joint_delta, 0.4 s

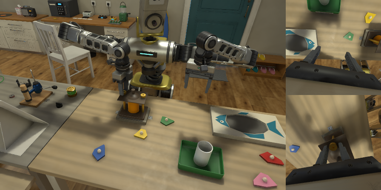R joints 121 27 -103 115 -64 81 4, 344 -62 153, 0 0 -100, -98 21 0, 34. L joints 113 66 -81 116 -67 112 -135, 341 277 225, 0 0 -100, -20 -98 0, 80. Torso joints 356. Base. Camera 1050 196 659, -79 -18 -58, -23 97 1

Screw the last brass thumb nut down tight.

R439511563503461548013500 L499501499502499498500500 T501 B500500500
